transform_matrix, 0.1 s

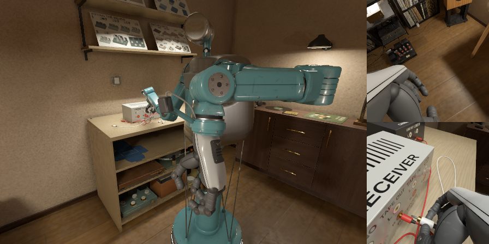R 293 -611 899, 44 -28 -85, -86 -40 -31, 2, tips 18 34 106, 19 56 108, 6 45 63. L 336 593 1028, 43 -33 -84, 38 -78 50, 13, tips 17 -27 106, 17 -66 108, 6 -44 74. Base. Camera 421 883 1276, -26 -92 -29, -96 27 1
right matrix: 0.252 -0.862 0.440 0.293 -0.873 -0.399 -0.281 -0.611 0.418 -0.313 -0.853 0.899; gripper: 0.002; thumb: 0.018 0.034 0.106; index: 0.019 0.056 0.108; middle: 0.006 0.045 0.063
left matrix: 0.820 0.376 0.432 0.336 0.531 -0.782 -0.326 0.593 0.216 0.497 -0.841 1.028; gripper: 0.013; thumb: 0.017 -0.027 0.106; index: 0.017 -0.066 0.108; middle: 0.006 -0.044 0.074
base: 0.000 0.000 0.000

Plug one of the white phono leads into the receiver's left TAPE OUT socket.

right matrix: 0.239 -0.861 0.449 0.300 -0.866 -0.398 -0.303 -0.627 0.439 -0.316 -0.841 0.900; gripper: 0.000; thumb: 0.019 0.039 0.104; index: 0.020 0.048 0.103; middle: 0.006 0.045 0.062
left middle: 0.006 -0.044 0.073
